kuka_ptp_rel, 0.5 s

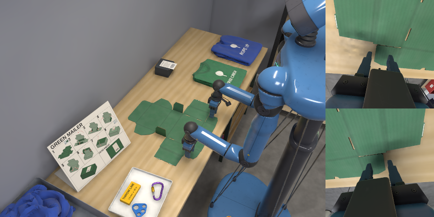R joints 0 -6 104 5 -98 2, 399 -196 814, 0 8 -100, -1 -100 -8, 42. L joints -6 -5 103 5 -98 6, 404 162 814, 0 -8 -100, -2 -100 8, 42. Torso joints 727. Base. Camera 38 1212 2230, 33 -64 -70, -89 -46 1

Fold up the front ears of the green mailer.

R: PTP_REL {A1 -0.54, A2 -0.10, A3 -2.80, A4 -0.03, A5 2.95, A6 0.29}
L: PTP_REL {A1 -1.44, A2 -0.02, A3 -2.78, A4 -0.75, A5 3.08, A6 1.61}
